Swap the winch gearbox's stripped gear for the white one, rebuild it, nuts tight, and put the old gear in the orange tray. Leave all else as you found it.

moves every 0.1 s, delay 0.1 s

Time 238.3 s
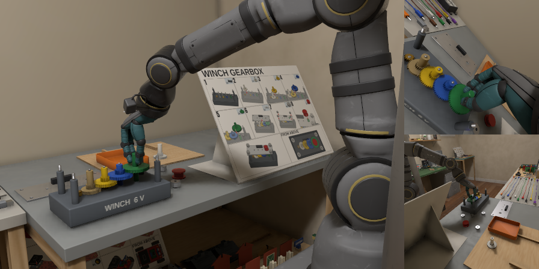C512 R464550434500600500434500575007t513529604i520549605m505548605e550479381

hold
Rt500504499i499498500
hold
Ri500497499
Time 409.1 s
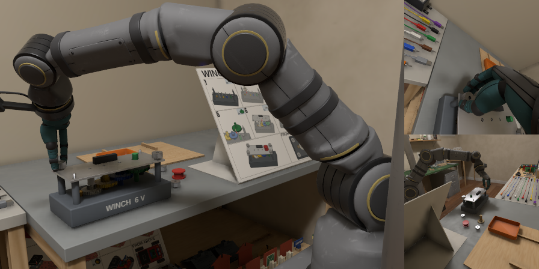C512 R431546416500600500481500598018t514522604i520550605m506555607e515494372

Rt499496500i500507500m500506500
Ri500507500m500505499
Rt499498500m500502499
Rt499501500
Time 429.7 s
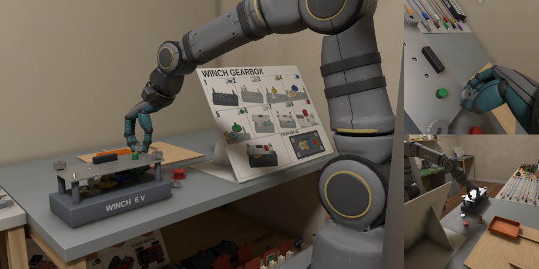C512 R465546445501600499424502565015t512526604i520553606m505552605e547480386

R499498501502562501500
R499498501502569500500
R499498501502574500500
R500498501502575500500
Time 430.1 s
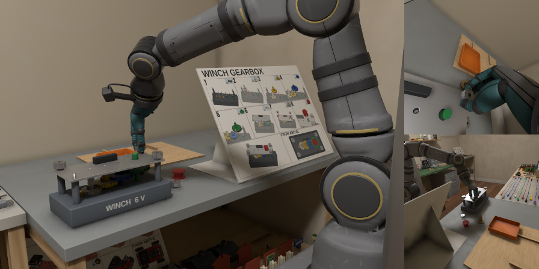C512 R465546445500600498482502598015t512525604i520553606m505552605e542481387

R500498501502566499500
R500498501502551499500t503513496i499492497m500493497
R500498501501514499500t501505499i500497499m500497499
R500498501501476500500t501500500i500501500m500501500
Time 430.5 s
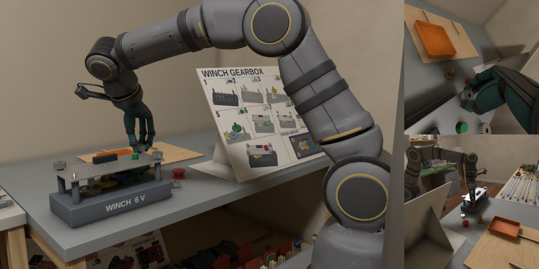C512 R465546446500600499548501588015t511524604i520552605m505552605e527488391

R500498500500445500500t501500500i500502500m500501500
R500499500500431500500t501499500i500503500m500502500
R501500499500428500500t500499500i500503500m500502500
R501500499500428500500t500496499i500506500m500506499
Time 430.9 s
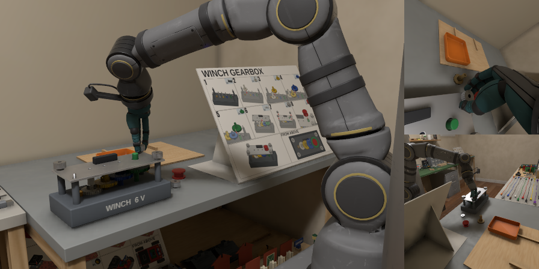C512 R464546446500600499497501600020t512522605i520554605m505554606e536483389

R501499500500433501500t500496500m500505500
R501499501501438501500t501498500m500503500
R501498503501443502500
R500498503501443502500
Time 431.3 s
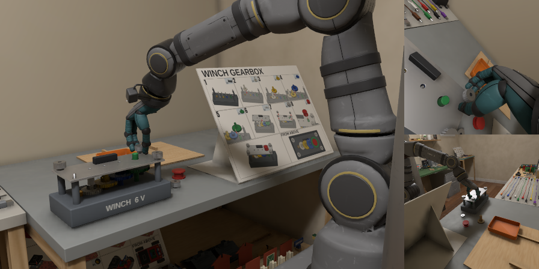C512 R465546445502600499425502567028t512519605i520559605m505559605e547480386

R499498503500442502500
R498499502500438502500
R498499502499432502500
R498498501499427502500t500506500i500495500m500495500
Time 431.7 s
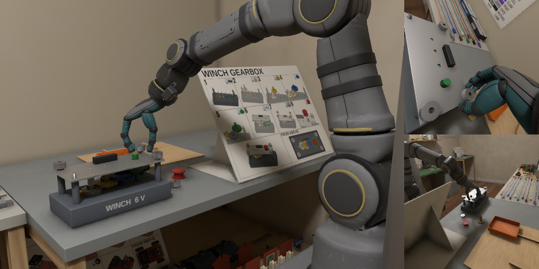C512 R465546446502600501400502507028t513519605i520559605m505559605e545482393

R499498501498424502500
R500499501498434502500t500506500i500495500m500495500
R501500501498456501500t500501500i500495500m500495500
Rt500499500i500495500m500495500
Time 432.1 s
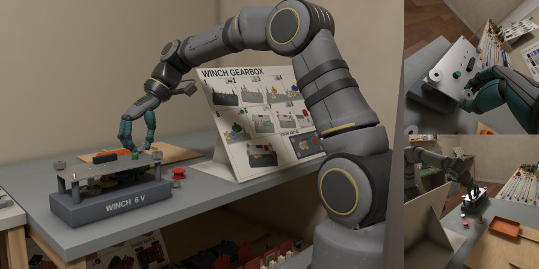C512 R464546446500600501421501439018t513524605i521555606m505553606e538490409

R501500500499492500500t500503499i499498499m500499499
Rt501511497i499496498m500497498
Rt501517495i498494497m500495497
R501499500500501500500t501515496i499493498
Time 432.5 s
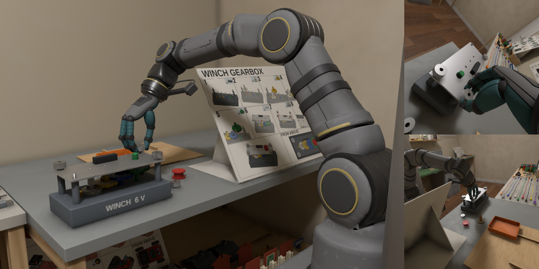C512 R464546446500600500425500434015t513525604i520554605m505552605e537491410

R501499499500510500500t501511497i499494498m500495498
R501499499500523500500
R501499499500542500500t501512496i498493498
R501499499500558500500t502514495i498492498m499494497
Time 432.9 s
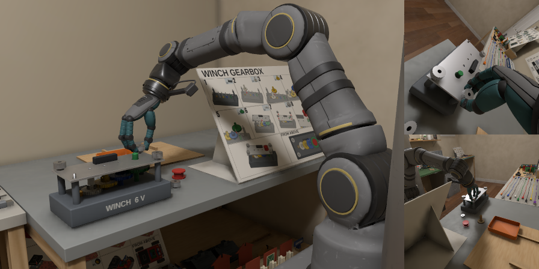C512 R464546446500600500417500444015t512525604i520554605m506553605e538490408

R501499499500569500500t503516495m499493497
R501499500500573500500t504516495
R501499500500570501500
R501499500501564501500
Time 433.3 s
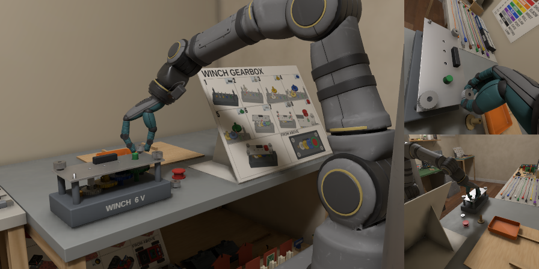C512 R465546446502600499403502523015t512526604i520554605m505552605e546481391

R500499500501558502500
R500499499501556501500
R499499500501556501500
R499499500501559501500
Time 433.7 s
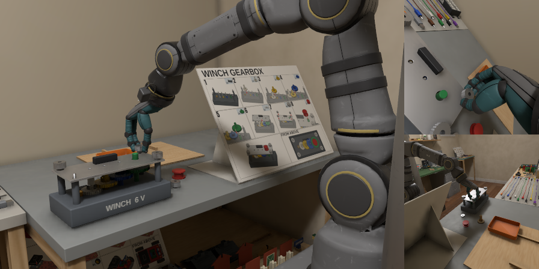C512 R465546445501600498429502571014t513527604i520554605m504553605e547480386

R499499501502565501500t502514495i499490497
R499499501502571500500
R499499502502575500500
R499498501502572500500
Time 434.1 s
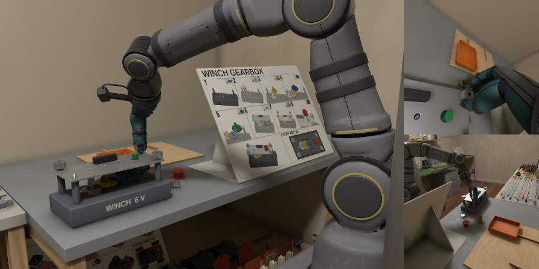C512 R465546445500600498503502600015t512526604i521553605m505552605e537483388

R500499501502561499500
R500499501502534499500t502509498i499496499m500497499
R500499501501494499500t501501500i499500500m500499500
R500499501500459500500t501500500i500501500m500501500
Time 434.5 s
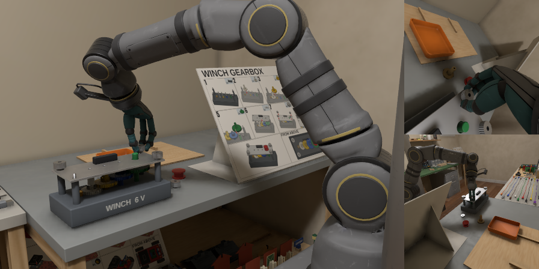C512 R465546445500600500547500588016t511524604i520553605m505552605e527488391

R501499501500436500500t501499500i500502500m500502500
R501499500500428500500t500499500i501503500m500502500
R501499499500428500500t500498500i500503500m500503500
R501499499500430501500t500497500i500504500m500503500
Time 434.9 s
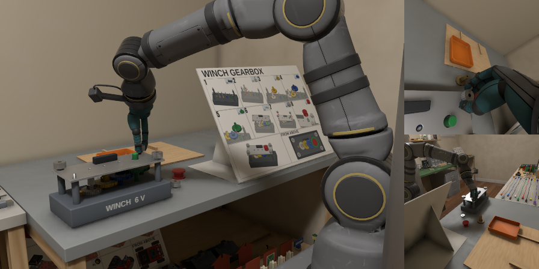C512 R465546445501600499486501599020t512522605i521556605m504554605e538482388

R501499501500436501500
R501498502501441502500t500499500m500501500
R500498503501444502500
R500498503501443502500
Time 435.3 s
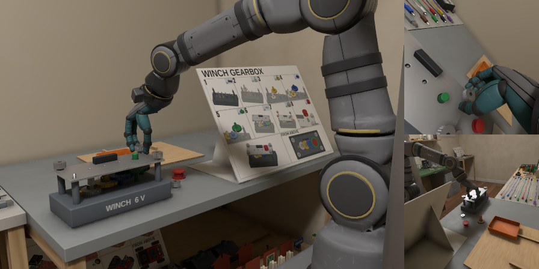C512 R465546445502600499425502566025t512520605i521559605m504557605e547480386

R499498503500440502500
R498498502500435502500m500501500
R498498501499430502500t501503500i499498500m501498500
R498499500499426502500t501506500i499495500m501495500
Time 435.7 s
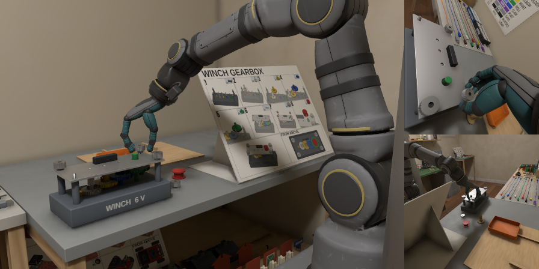C512 R465546445502600501400502497025t512521605i520559605m505557605e544482395

R500499501498428502500i500495500
R501500501498455501500t500505500i500495500m500495500
R501500501498490501500t500499500i500495500m500499500
R501500500499528500500t500503499i500499499m500499499
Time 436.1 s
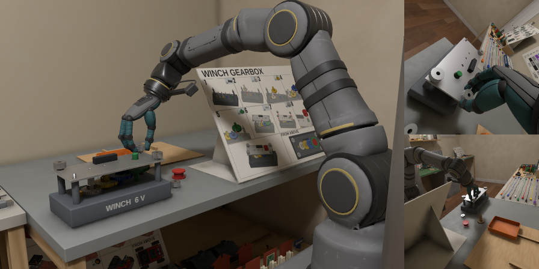C512 R464546446500600500417500444018t513524605i520554606m505553606e538489407

R501500500500553500500t500510497i499496498m500496498
R501500500500567500500t501516495i499494498m500493497
R501499500500573500500t502518494i499493498m500492497
R501499500500570500500
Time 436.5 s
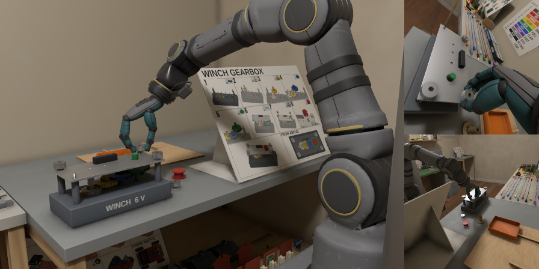C512 R465546445501600500400501493015t512525604i520553605m506553605e543484398

R501499500500564501500t503516495m499492497
R500499500501558501500i498492498
R500499500501555501500
R499499500501555501500
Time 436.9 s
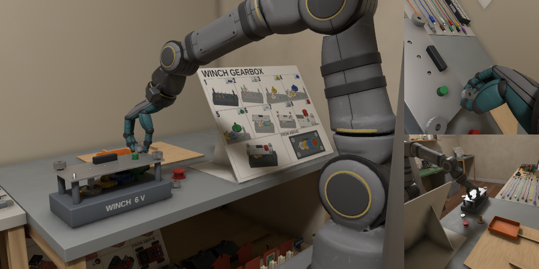C512 R465546445501600499420502560015t512526604i520554605m505553605e547480387

R499499501501559501500
R500499501501566500500
R500498502502572500500
R500498502502575499500
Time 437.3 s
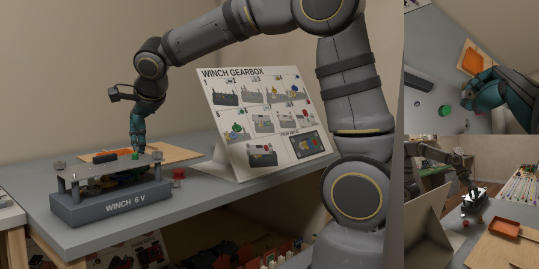C512 R465546445500600498482502598015t513526604i520554605m505553605e541481387

R500498502502571499500
R500499501502561499500
R501499501502534499500t502509498i499496499m500496499
R501499501501494499500t501501500i500501500m500499500
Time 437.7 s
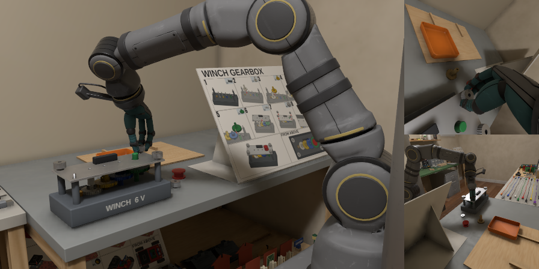C512 R464546445499600500548501588015t512525604i520553605m505553605e526488391

R501499501500459500500t501500500m500501500
R501499501500437500500t500499500i500502500m500502500
R501499500500429500500t500499500i500503500m500503500
R501500499500427500500t499498499i500503500m500503500
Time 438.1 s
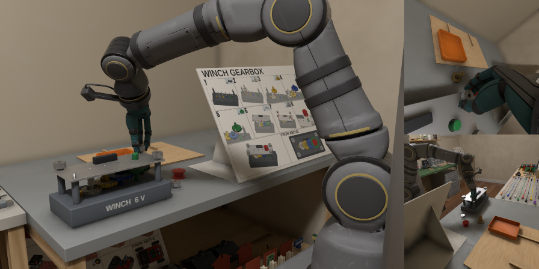C512 R464546445500600499497501600020t513523605i520555605m505555605e538482388

R501500499500430500500t499497499i500504500m500504500
R501499501501435501500
R501498502501441501500t500498500
R500498503501443502500
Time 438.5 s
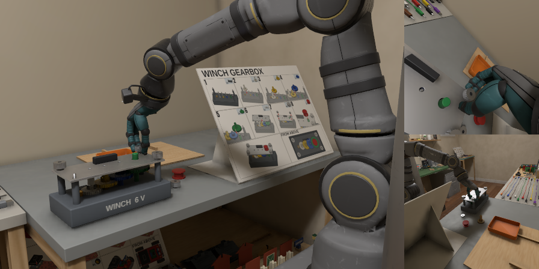C512 R465547445502600499431502572026t512520604i520559605m505559605e547480385

R500498503501443502500
R499498503500440502500
R498498502500435502500
R498498501499429502500t500502500i500498500m500497500
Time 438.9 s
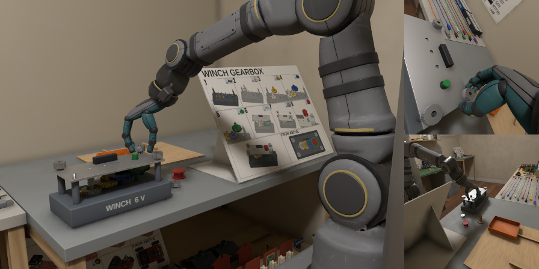C512 R465547445502600500403502525027t512519604i520559605m505559605e547480389

R498499501499425502500t500505500i500495500m500495500
R499499501498426502500i500495500m500495500
R500500501498444502500t500504500i500495500m500495500
R501500501499467501500t500499500i500495500m500495500
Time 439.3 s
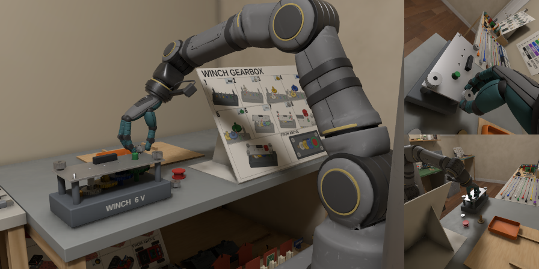C512 R464546445501600501414501449019t513523604i520555605m505554606e540487403

Rm501499500
Rt501506499i500497499m500498499
Rt501512497i499494498m500495497
Rt502516495i499492497m500492496
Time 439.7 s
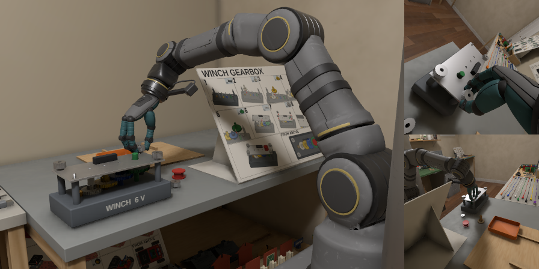C512 R464546445500600501425500433016t513524604i520553606m505553606e536491409

R501499501499505500500
R501499500499516500500t501515496i498491497m500491497
R501499500500532500500
R501499500500550500500
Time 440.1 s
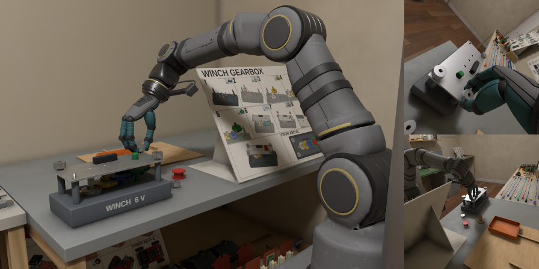C512 R464546446500600500417500444015t512525604i520552605m506552606e538489407

R501499500500564500500m499491496
R502500501500572500500
R502500501500572500500
R502499501500567501500
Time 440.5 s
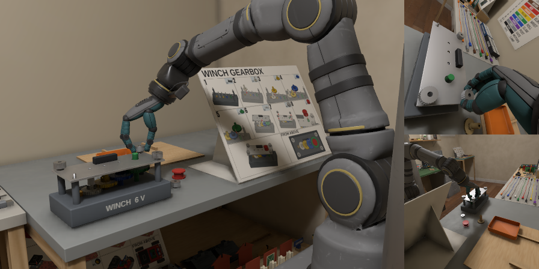C512 R465546445502600500401502514015t512525604i520553605m505552605e545481392

R501499500501561501500
R501499500501557501500
R500499500501556501500
R500499500501557501500
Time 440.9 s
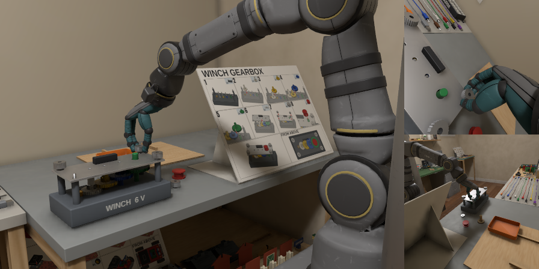C512 R465546445501600499424502566015t512526604i520553606m505553606e547480386

R500499501501562500500
R500499501502568500500
R500499501502573500500
R500499501502575499500
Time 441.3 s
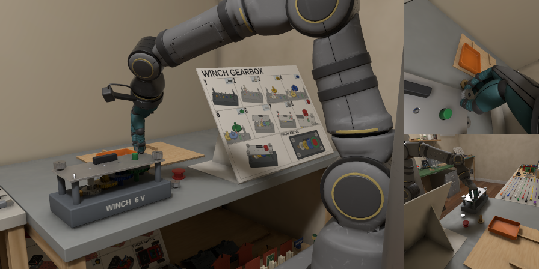C512 R465546445500600498493502600015t512525604i520553605m505552605e539482387

R500499501502566499500
R501499501502551499500t502512496i499493498m500493497
R501499500501514499500t501505499i500498499m500498499
R501499501501475500500t501500500i500501500m500501500
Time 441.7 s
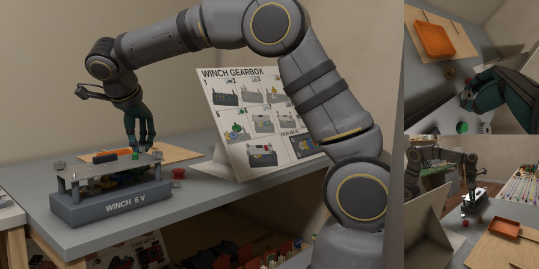C512 R465546446500600500550500587016t512524605i520552605m505552605e526488391

R501499501500445500500t501500500i500502500m500502500
R501499500500430500500t500499500i500502500m500502500
R501500500500427500500t499499500i500503500m500503500
R501500499500428500500t499496499i500505500m500505500
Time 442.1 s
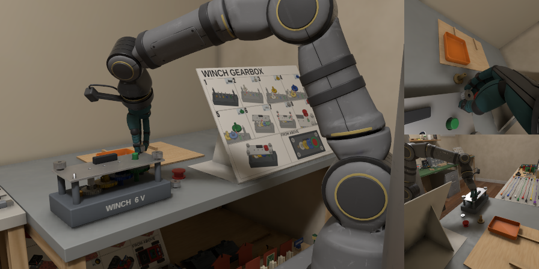C512 R465547445501600499487501599020t513522605i520555605m505555605e540482387

R501499500500432501500
R500498501501438501500t500498500
R500498503501442502500
R500498503501443502500
